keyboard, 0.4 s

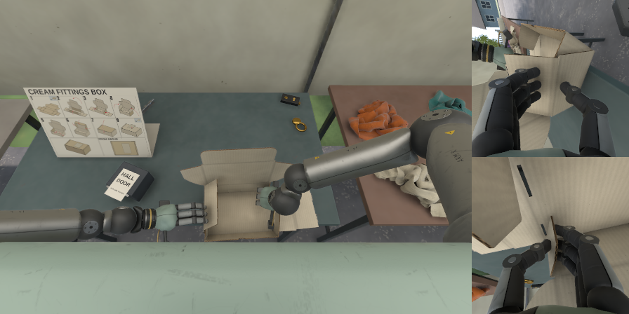R 121 764 264, -5 93 36, -99 -8 8, 0, tips 0 -6 141, 23 12 148, 0 9 146, -23 6 144. L -121 712 180, 85 50 18, -50 87 -1, 31, tips 0 26 145, 23 -25 146, 0 -23 146, -23 -23 146. Base. Head 0 60. Camera 1613, 0 87 50, 100 0 0

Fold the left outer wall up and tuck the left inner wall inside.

L> d10 f7 k2 e1 j23 x1 index 0 1 0
